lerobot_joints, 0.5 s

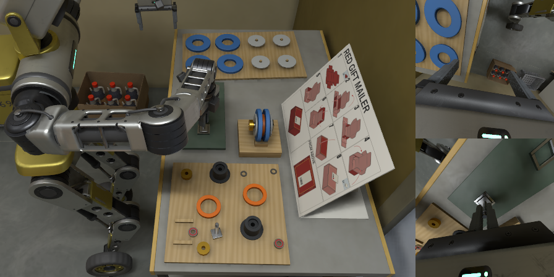R joints 102 18 -112 94 -79 71 -73, 440 -44 63, 0 0 -100, 58 81 0, 9. L joints 135 85 -128 125 -83 94 -53, 323 351 142, 0 0 -100, -100 5 0, 110. Torso joints 415. Base. Camera 364 -737 909, 8 59 -80, 99 -12 0
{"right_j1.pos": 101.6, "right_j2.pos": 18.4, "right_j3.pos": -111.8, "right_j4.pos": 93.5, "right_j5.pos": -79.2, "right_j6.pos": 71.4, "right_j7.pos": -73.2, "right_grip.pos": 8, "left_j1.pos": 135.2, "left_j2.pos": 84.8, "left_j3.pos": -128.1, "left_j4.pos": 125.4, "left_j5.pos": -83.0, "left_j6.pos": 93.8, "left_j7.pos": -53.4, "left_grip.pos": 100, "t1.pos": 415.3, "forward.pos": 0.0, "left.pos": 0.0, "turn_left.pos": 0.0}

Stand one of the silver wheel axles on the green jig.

{"right_j1.pos": 101.3, "right_j2.pos": 18.4, "right_j3.pos": -112.0, "right_j4.pos": 93.5, "right_j5.pos": -79.6, "right_j6.pos": 71.1, "right_j7.pos": -73.1, "right_grip.pos": 6, "left_j1.pos": 135.2, "left_j2.pos": 84.7, "left_j3.pos": -128.1, "left_j4.pos": 125.4, "left_j5.pos": -83.0, "left_j6.pos": 93.7, "left_j7.pos": -53.4, "left_grip.pos": 100, "t1.pos": 415.3, "forward.pos": 0.0, "left.pos": 0.0, "turn_left.pos": 0.0}
